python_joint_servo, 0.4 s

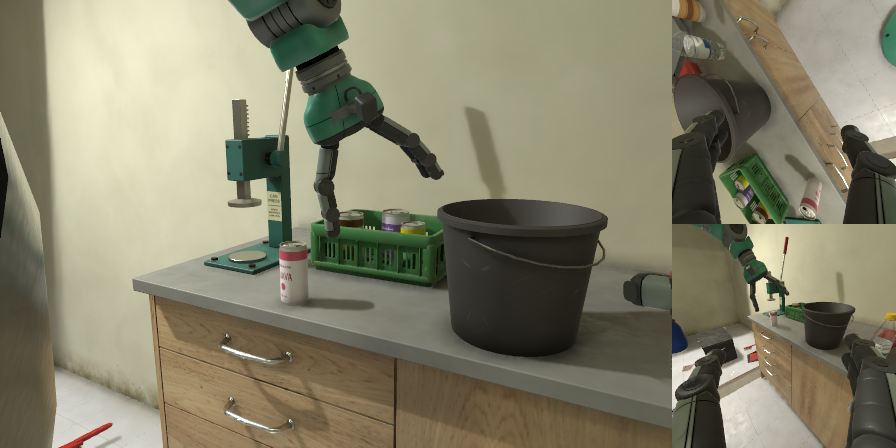R joints 44 5 21 28 38 28 -32, 492 -323 260, 52 85 -12, 86 -52 2, 126, tips 0 -75 146, 12 74 147, -12 74 147. L joints 27 2 -23 16 64 27 -39, 650 38 252, 38 -23 -90, -76 47 -44, 126, tips 0 73 146, 12 -73 147, -12 -72 147. Camera 134 -317 348, 75 62 -20, 64 -77 -1
right.servo_j([0.765, 0.095, 0.360, 0.482, 0.659, 0.486, -0.555])
right.gripper.move(0.126)
right.move_thumb(0.000, -0.075, 0.146)
right.move_index(0.012, 0.074, 0.147)
right.move_middle(-0.012, 0.074, 0.147)
left.servo_j([0.463, 0.036, -0.410, 0.279, 1.119, 0.472, -0.678])
left.gripper.move(0.126)
left.move_thumb(0.000, 0.073, 0.146)
left.move_index(0.012, -0.073, 0.147)
left.move_middle(-0.012, -0.072, 0.147)

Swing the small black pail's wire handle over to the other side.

left.servo_j([0.451, -0.018, -0.401, 0.332, 1.137, 0.500, -0.807])
left.move_thumb(0.000, 0.075, 0.146)
left.move_index(0.012, -0.074, 0.147)
left.move_middle(-0.012, -0.074, 0.147)
